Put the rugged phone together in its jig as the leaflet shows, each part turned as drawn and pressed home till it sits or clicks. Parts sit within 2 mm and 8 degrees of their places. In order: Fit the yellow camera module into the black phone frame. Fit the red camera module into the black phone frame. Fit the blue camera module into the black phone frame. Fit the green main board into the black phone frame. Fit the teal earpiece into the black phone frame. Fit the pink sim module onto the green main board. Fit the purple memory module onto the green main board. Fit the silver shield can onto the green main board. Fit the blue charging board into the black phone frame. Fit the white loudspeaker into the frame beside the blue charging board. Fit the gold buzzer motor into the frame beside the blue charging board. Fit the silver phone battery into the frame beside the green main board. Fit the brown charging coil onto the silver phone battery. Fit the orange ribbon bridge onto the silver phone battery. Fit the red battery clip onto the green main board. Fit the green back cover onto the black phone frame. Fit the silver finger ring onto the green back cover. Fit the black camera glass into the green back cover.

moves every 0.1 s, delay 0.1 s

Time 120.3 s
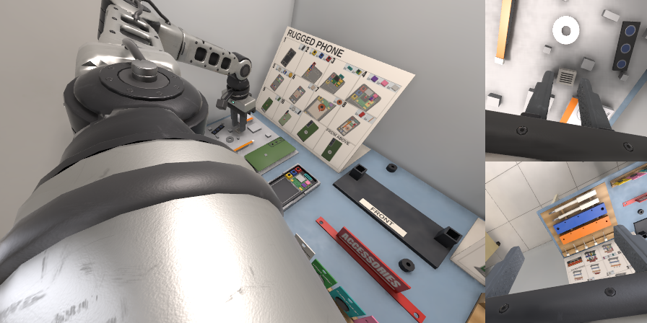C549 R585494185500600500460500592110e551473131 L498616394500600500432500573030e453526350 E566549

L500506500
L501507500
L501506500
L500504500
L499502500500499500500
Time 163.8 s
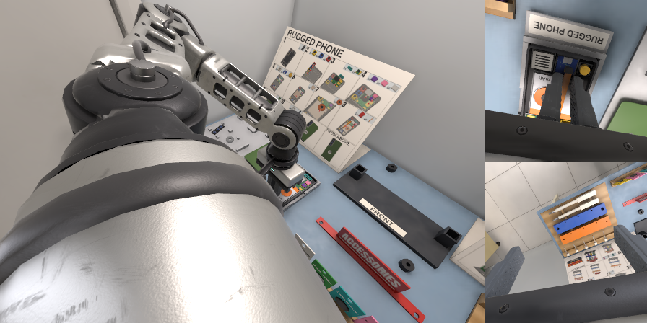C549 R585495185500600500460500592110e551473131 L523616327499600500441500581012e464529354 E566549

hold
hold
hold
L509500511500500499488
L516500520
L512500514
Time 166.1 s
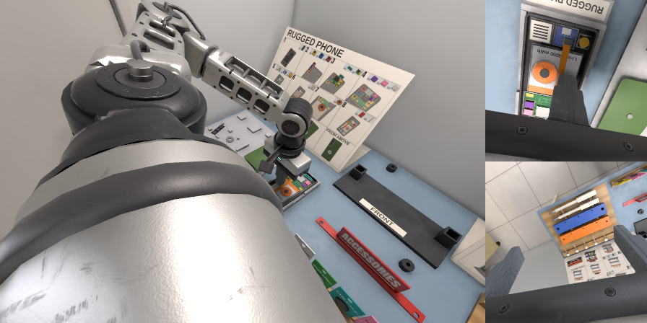C549 R585495185500600500460500592110e551473131 L527613333500600500441500581000e465529354 E566549

L485494515502487498500
L475493525503479497500
L467493533504473497500
L463494537505470497500
L463495538505469497500e461492479
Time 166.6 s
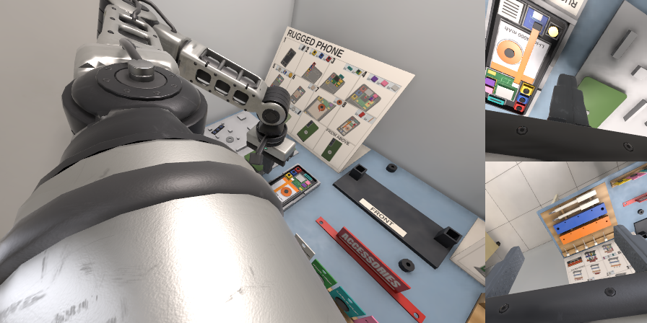C549 R585495185500600500460500592110e551473131 L517611343503600505420500559000e451525349 E566549

L463496538506469498500e468495480
L462498538507469498500e474496481
L461500538507470499500e480495484
L461501537506470500500e485498487
L461502537506469501500
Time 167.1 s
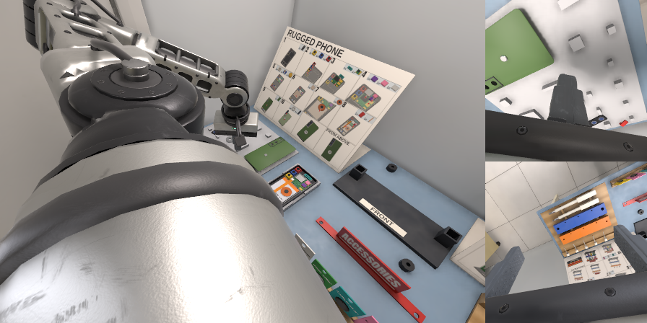C549 R585495185500600500460500592110e551473131 L496609364501598518400500504000e434521338 E566549

L460503537506469502500
L460504537506470503500
L460506536506470503500
L461508535506469504500e507506507
L463509533505470504500e509508509
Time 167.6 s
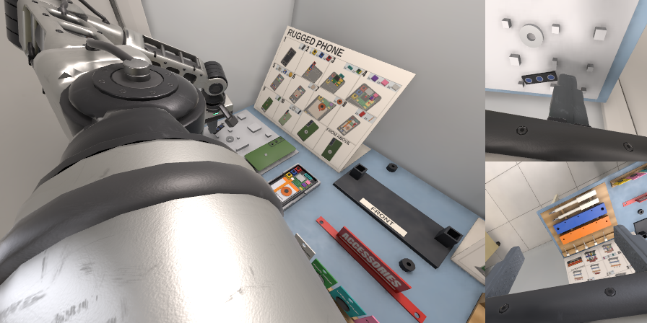C549 R585494185500600500460500592110e551473131 L474610385484596525415499447000e432520337 E566549

L471509526504477503500
L480508517503485503500
L490504509502492502500
hold
hold
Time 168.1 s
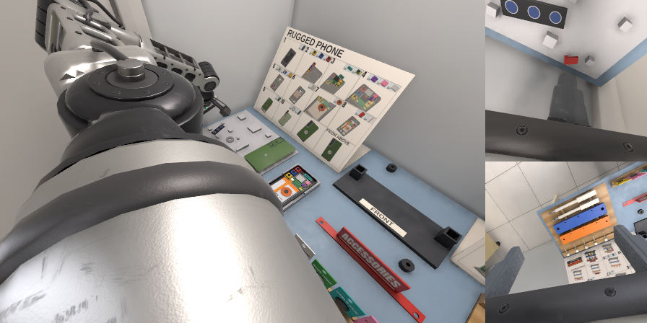C549 R585495185500600500460500592110e551473131 L460615397470593522441500419000e437523341 E566549

hold
hold
L500507500
L500512500
L500510500
L501506499
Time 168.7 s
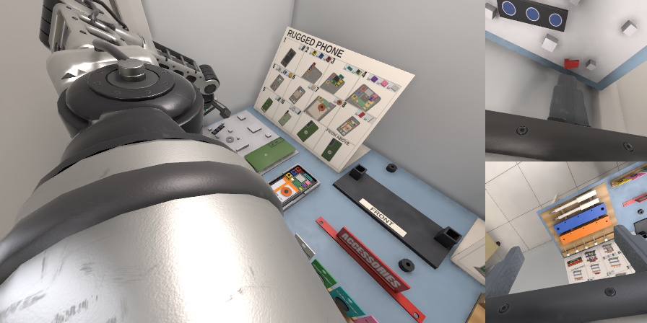C549 R585495185500600500460500592110e551473131 L460618397469593522441500419000e438524342 E566549

L503503497
L505500496
L507500495
L507500495
L507500495
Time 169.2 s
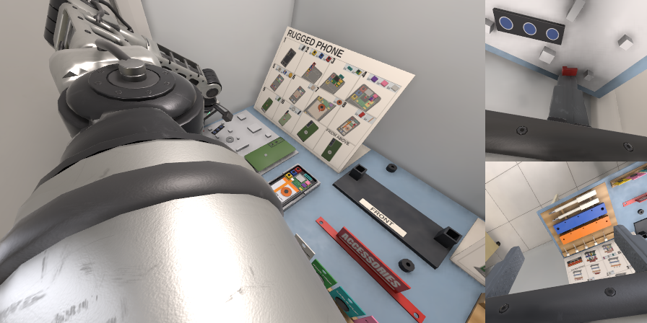C549 R585495185500600500460500592110e551473131 L462619395469593522441500419000e439524343 E566549

L507500495
L507500495
L506500496
L504499497
L502496499
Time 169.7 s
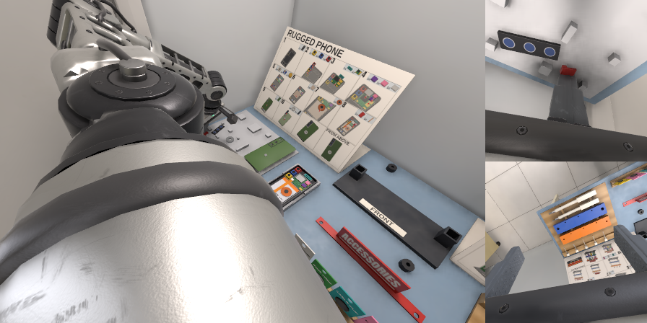C549 R585495185500600500460500592110e551473131 L465619393469593522441500419000e440524343 E566549

L500492500
L500489500
L500492500
hold
hold
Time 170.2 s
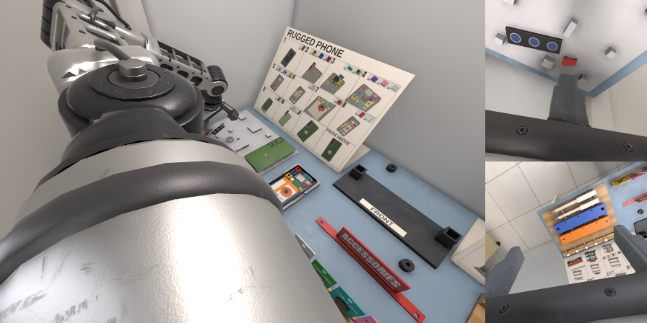C549 R585495185500600500460500592110e551473131 L466615392470593522441500419000e438523342 E566549

L500501500499506500518
L501501500499513499500
L502500500499520498500
L503499500498527498500e486498489
L503500500498530499500
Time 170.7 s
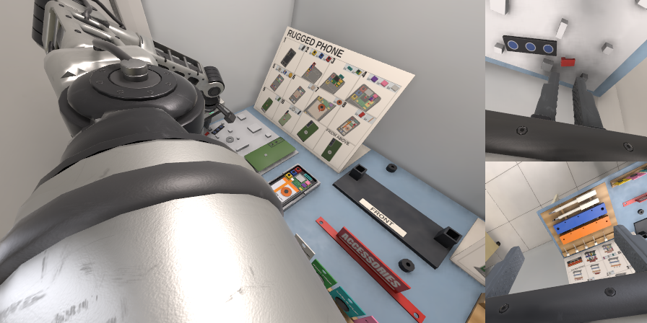C549 R585495185500600500460500592110e551473131 L466616392475593526427500431018e436522340 E566549

L503501499498530499500
L503501499497530499500
L504500499497530499500
L503500499497530500500
L503501498498530500500e494499494
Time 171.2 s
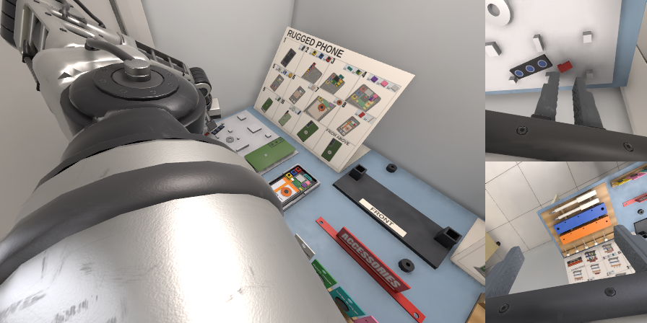C549 R585495185500600500460500592110e551473131 L468616392494595530402500482018e430520335 E566549

L502501498498530500500
L502501498497530501500
L502502498497530501500
L503502498498529501500
L501501499499524501500
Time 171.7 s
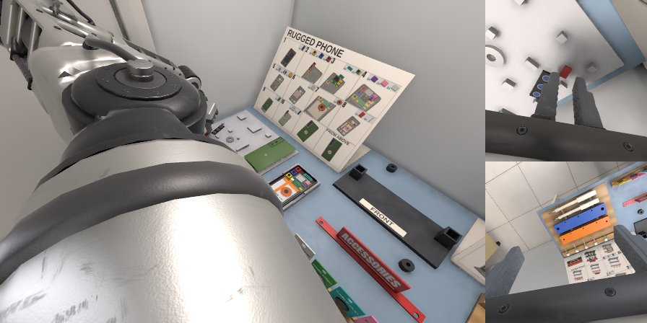C549 R585495185500600500460500592110e551473131 L470616391510597524408500539018e429519334 E566549

L501501499499516501500e498504498
L500500499499508501500
hold
hold
L500501500500500500500
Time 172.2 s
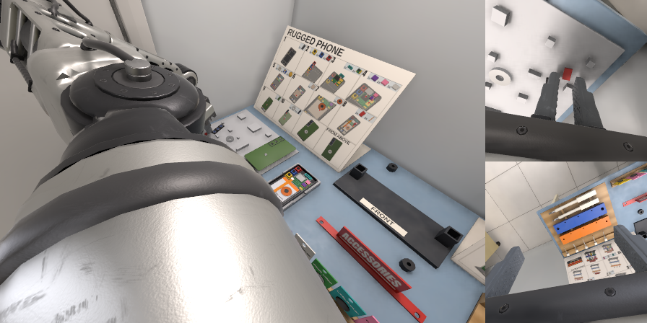C549 R585494185500600500460500592110e551473131 L470616390514597519421499561018e428519333 E566549

hold
hold
L499503499
L499506499500500499500
L500506500
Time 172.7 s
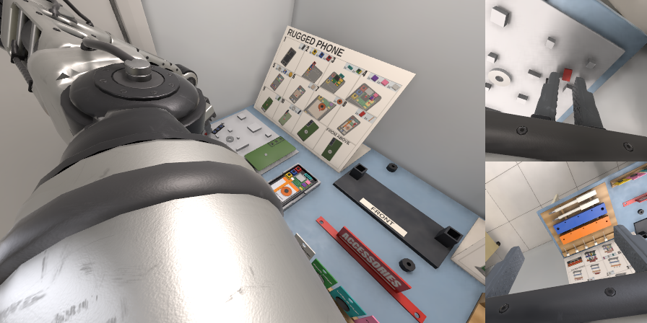C549 R585494185500600500460500592110e551473131 L470617390514597519421499561018e428519333 E566549

L500505501
L500504500
L501502500
hold
hold
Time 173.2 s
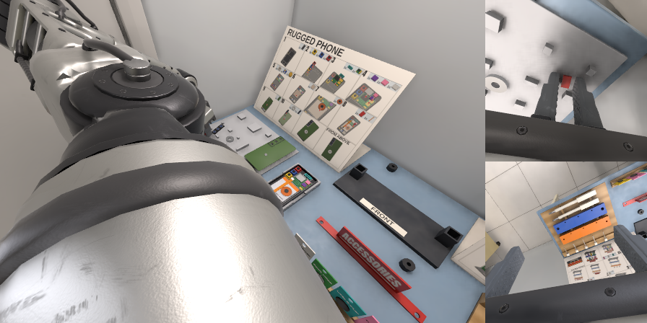C549 R585494185500600500460500592110e551473131 L470619390515597519421500561018e429520334 E566549

hold
L500500500500500500490
hold
hold
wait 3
L500493500
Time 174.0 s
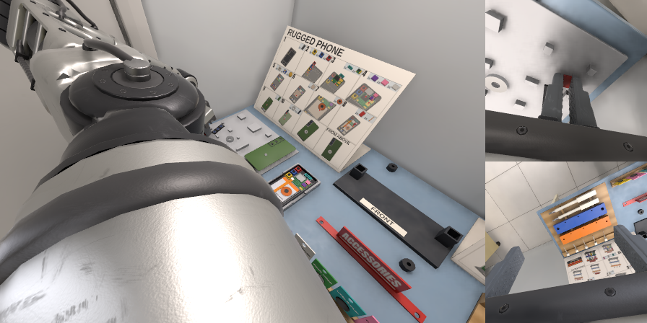C549 R585494185500600500460500592110e551473131 L470619390515597519421500561009e429520334 E566549

L501487499
L507488493499500501500
L516491487498502501500
L527491477498503502500
L536490469497504502500e503497503
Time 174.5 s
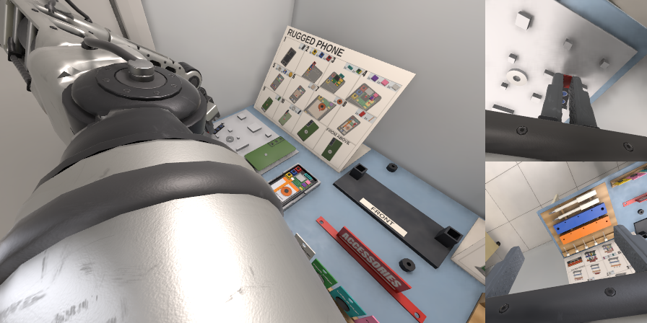C549 R585494185500600500460500592110e551473131 L475614386514597517422500563009e428518333 E566549

L540492466497505502500e507501507
L541494466497505503500e511503511
L541496464497505503500e515505514
L542496465497505502500e518507516
L541498465496505502500
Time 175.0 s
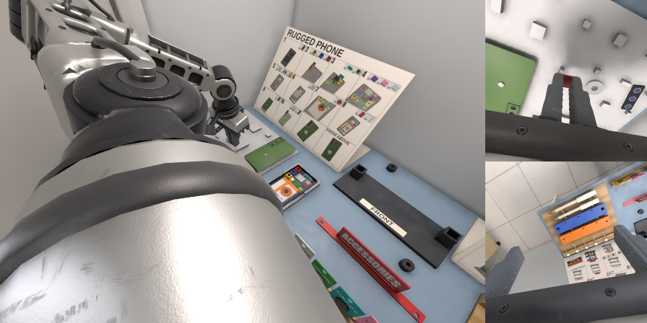C549 R585495185500600500460500592110e551473131 L497611367510599511428500569009e433519338 E566549

L541499465497505503500
L540501465497504503500
L541501465497504503500
L541502465497505503500
L541504465497505503500
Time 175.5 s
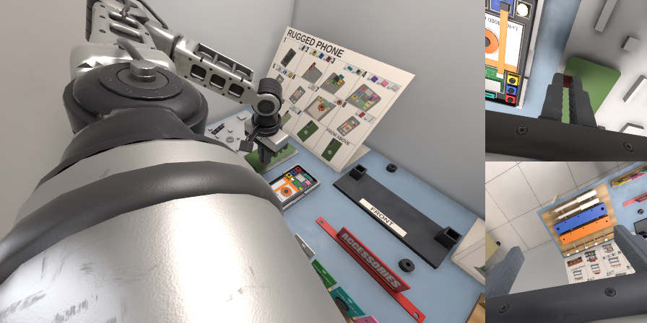C549 R585495185500600500460500592110e551473131 L520610347505600505434500575009e450524349 E566549

L540506465497505503500
L538507467497505503500
L530507474498504502500
L520506482499502501500e530505502
L510503491
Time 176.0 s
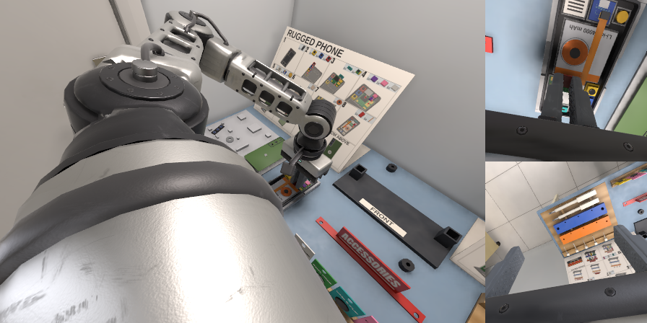C549 R585495185500600500460500592110e551473131 L539614331500600500441500581009e475532355 E566549

hold
L500500500
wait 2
L500502500
L500503501
L500503501
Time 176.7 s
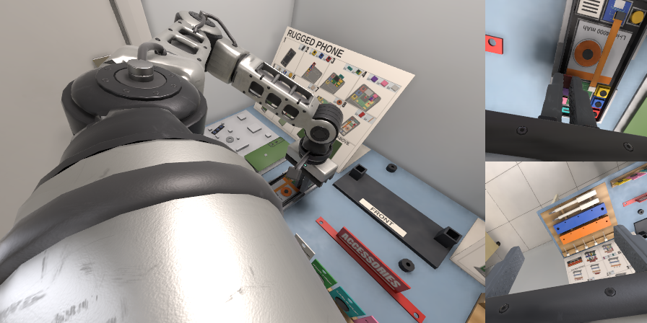C549 R585495185500600500460500592110e551473131 L541615329500600500441500581009e480533356 E566549

hold
L500501499
L500501500
L500501500
hold
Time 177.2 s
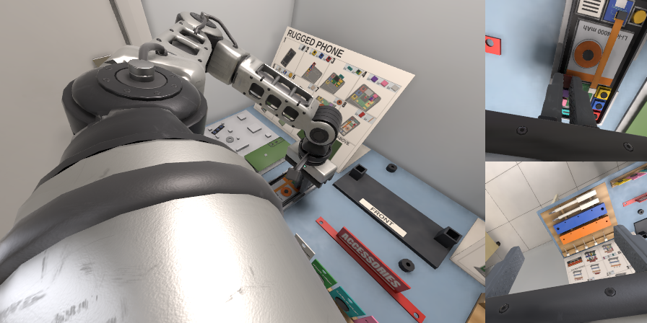C549 R585495185500600500460500592110e551473131 L541616329500600500441500581009e480533355 E566549

hold
L500500500500501500504
hold
hold
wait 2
L500498500
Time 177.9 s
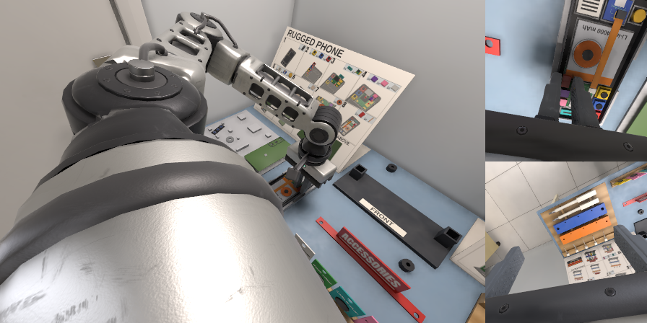C549 R585495185500600500460500592110e551473131 L541616329500600500442500581013e480533355 E566549

L500497500
hold
hold
hold
L499500500500500500487
L498500500
